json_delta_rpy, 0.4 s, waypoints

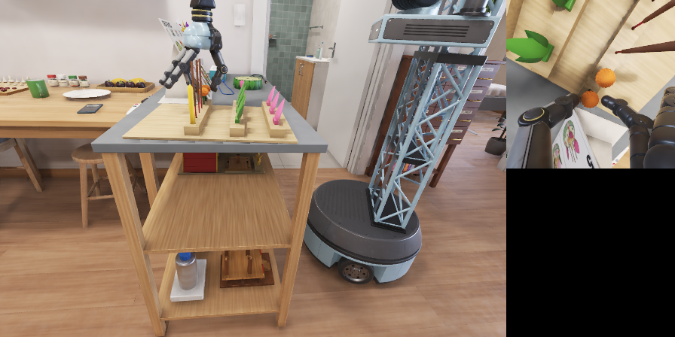R 682 476 932, 1 1 -100, 63 78 1, 37, tips 0 -31 176, 30 123 158, 0 29 178, -30 123 158. Base. Camera 280 1189 1072, 26 -84 -48, -95 -32 5

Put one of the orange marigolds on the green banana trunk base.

{"arm": {"position": {"x": 0.1, "y": -0.1, "z": -4.3}, "rotation": {"roll": 0.1, "pitch": -0.2, "yaw": 0.0}, "grip": 0.14, "thumb": {"thumb_x": 0.0, "thumb_y": 8.2, "thumb_z": 0.0}, "index": {"index_x": 0.0, "index_y": 1.9, "index_z": -1.1}, "middle": {"middle_x": 0.0, "middle_y": -8.6, "middle_z": 0.0}, "ring": {"ring_x": 0.0, "ring_y": 1.9, "ring_z": -1.1}}}
